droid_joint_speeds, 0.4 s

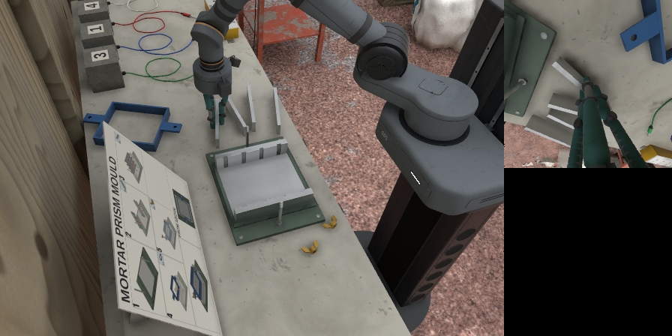R joints 58 -24 50 96 -10 39 -119, 478 -360 30, 0 0 -100, 96 -26 0, 18. Torso joints 816. Base. Camera 669 530 894, -21 -61 -77, -95 31 1

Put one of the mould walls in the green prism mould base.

[-0.01, 0.01, -0.16, 0.03, -0.04, 0.16, -0.05, 0.93, 0.000, 0.000, 0.000, 0.000]
